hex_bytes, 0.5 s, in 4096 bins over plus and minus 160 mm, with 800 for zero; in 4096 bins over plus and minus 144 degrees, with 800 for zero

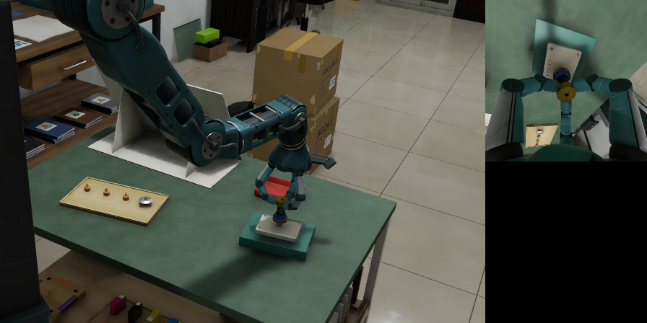R 147 767 1225, -10 98 -18, -50 -21 -84, 25, tips 0 -21 138, 18 11 138, -17 10 138. Base. Camera 871, 4 47 88, 100 -7 0

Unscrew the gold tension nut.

81880F8007FB85B64AF108008207957997C17718687C176B800800800
